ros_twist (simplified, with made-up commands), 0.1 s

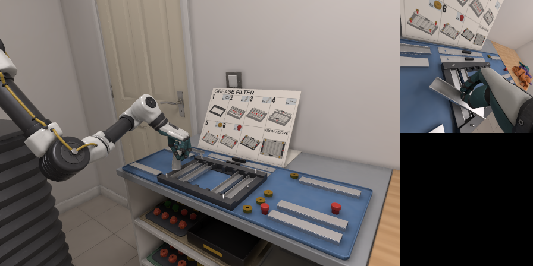R 413 -474 922, -3 0 -100, 49 -87 -2, 0, tips 15 40 124, 24 53 125, 7 53 125, -10 42 56, -22 41 51. Base. Camera -330 -943 1284, 85 43 -30, 43 -90 -7

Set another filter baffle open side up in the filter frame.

twist: {linear: {x: -0.026, y: -0.138, z: 0.000}, angular: {x: -0.06, y: 0.01, z: -0.85}}
gripper: {position: 0.000}
thumb: {thumb_x: 0.000, thumb_y: 0.000, thumb_z: 0.000}
index: {index_x: 0.000, index_y: 0.000, index_z: 0.000}
middle: {middle_x: 0.000, middle_y: 0.000, middle_z: 0.000}
ring: {ring_x: 0.000, ring_y: 0.000, ring_z: 0.000}
little: {little_x: 0.000, little_y: 0.000, little_z: 0.000}
cmd_vel: {linear: {x: 0.000, y: 0.000}, angular: {z: 0.00}}
